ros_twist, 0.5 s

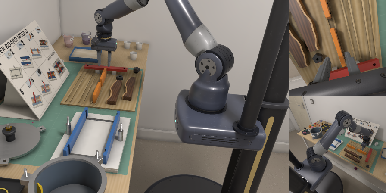R 516 -284 902, 0 1 -100, 100 0 0, 35. Base. Camera 277 1021 1501, 2 -86 -50, -99 -7 8

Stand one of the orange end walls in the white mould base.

twist: {linear: {x: 0.002, y: -0.007, z: -0.002}, angular: {x: 0.00, y: 0.00, z: 0.00}}
gripper: {position: 0.035}
cmd_vel: {linear: {x: 0.000, y: 0.000}, angular: {z: 0.000}}
